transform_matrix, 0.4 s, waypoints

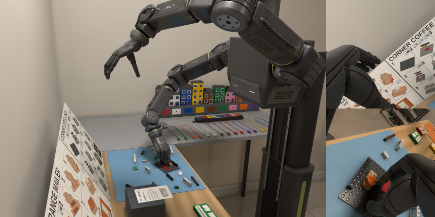R 370 -201 820, -1 0 -100, -30 95 1, 17, tips 13 18 104, 12 58 106, 5 38 53, -9 35 47, -18 35 43. L 569 -22 1250, 0 0 -100, -100 0 0, 81, tips 13 10 103, 18 -89 104, 3 -90 105, -11 -90 102, -24 -88 86. Base. Camera 697 898 1412, -27 -92 -29, -96 27 1
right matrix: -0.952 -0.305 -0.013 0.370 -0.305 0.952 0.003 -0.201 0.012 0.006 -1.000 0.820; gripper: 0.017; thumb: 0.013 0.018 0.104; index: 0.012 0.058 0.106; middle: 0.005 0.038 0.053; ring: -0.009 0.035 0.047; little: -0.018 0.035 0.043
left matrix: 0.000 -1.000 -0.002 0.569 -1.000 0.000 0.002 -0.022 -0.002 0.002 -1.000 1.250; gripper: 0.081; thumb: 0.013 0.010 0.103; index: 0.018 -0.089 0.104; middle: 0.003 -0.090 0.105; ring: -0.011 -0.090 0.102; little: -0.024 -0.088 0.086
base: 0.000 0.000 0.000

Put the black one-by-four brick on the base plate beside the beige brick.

right matrix: -0.952 -0.305 -0.013 0.369 -0.305 0.952 0.002 -0.201 0.011 0.006 -1.000 0.818; gripper: 0.016; index: 0.012 0.059 0.106; middle: 0.005 0.037 0.053; ring: -0.008 0.034 0.048; little: -0.017 0.034 0.044
left matrix: 0.000 -1.000 -0.002 0.568 -1.000 0.000 0.002 -0.022 -0.002 0.002 -1.000 1.250
